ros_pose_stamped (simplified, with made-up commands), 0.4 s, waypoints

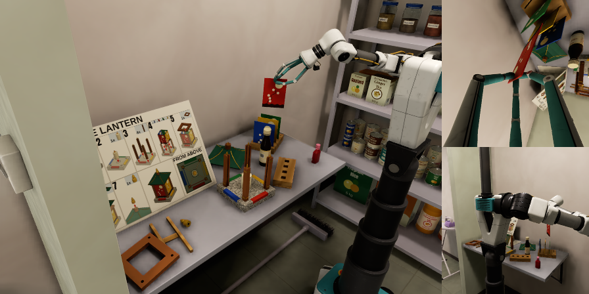R 624 -74 342, 60 47 -64, -62 78 -2, 0, tips 0 -8 199, 5 4 199, -3 4 199. Base. Camera -253 1062 808, 64 -58 -50, -67 -74 1
pose: {position: {x: 0.6237, y: -0.0738, z: 0.3424}, orientation: {x: -0.304, y: 0.854, z: 0.132, w: 0.401}}
gripper: {position: 0.0000}
thumb: {thumb_x: 0.0000, thumb_y: -0.0076, thumb_z: 0.1988}
index: {index_x: 0.0055, index_y: 0.0037, index_z: 0.1986}
middle: {middle_x: -0.0035, middle_y: 0.0036, middle_z: 0.1989}
base: {forward: 0.0000, left: 0.0000, turn_left: 0.000}

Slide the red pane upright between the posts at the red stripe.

pose: {position: {x: 0.5309, y: 0.0649, z: 0.3542}, orientation: {x: -0.439, y: 0.793, z: 0.201, w: 0.372}}
thumb: {thumb_x: 0.0000, thumb_y: 0.0025, thumb_z: 0.1954}
index: {index_x: -0.0065, index_y: -0.0037, index_z: 0.1933}
middle: {middle_x: 0.0078, middle_y: -0.0043, middle_z: 0.1931}
base: {forward: 0.0000, left: -0.0001, turn_left: 0.000}
